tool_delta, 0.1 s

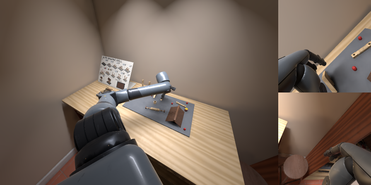R 562 260 -78, 0 100 0, 87 0 50, 96, tips 17 -13 122, 29 106 123, 6 107 125, -18 107 121. L 216 498 592, -5 100 3, -61 -1 -79, 63, tips 16 7 124, 28 -100 125, 6 -43 75, -13 -40 67. Base. Head 60 39. Camera 1399, 0 63 78, 100 0 0

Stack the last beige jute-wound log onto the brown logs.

R500500500500500500500 L559472498501504505499t500499500i500500500m500500500r500500500 B500500500
